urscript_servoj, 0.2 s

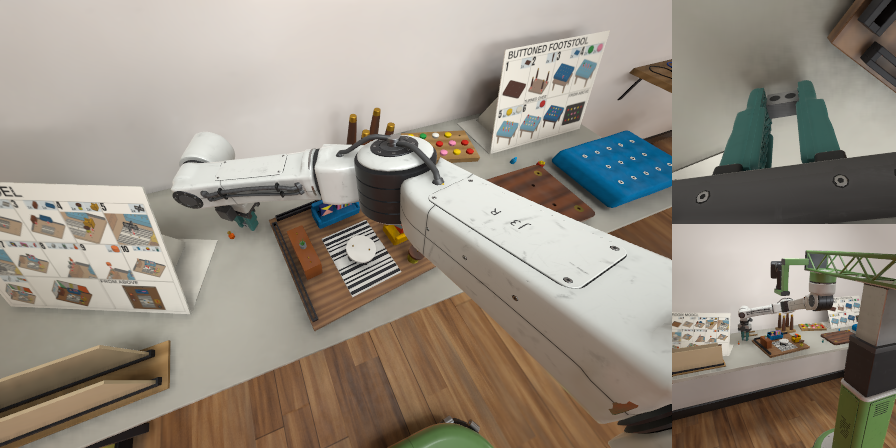R joints 2 72 -94 66 74 -79 -75, 906 278 36, 1 0 -100, -62 -78 0, 23. Torso joints 411. Base. Head -20 57. Camera 508 171 558, 51 -18 -84, -34 -94 0
servoj([0.0332, 1.2516, -1.6456, 1.1477, 1.2996, -1.3752, -1.3154])
rq_move(191)
set_torso([0.411])
set_base([0.000, 0.000, 0.0000])
set_head([-0.3497, 1.0016])

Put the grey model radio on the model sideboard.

servoj([0.1748, 1.2590, -1.6606, 1.4378, 1.2654, -1.4464, -1.0241])
rq_move(218)
set_base([0.000, 0.000, 0.0002])
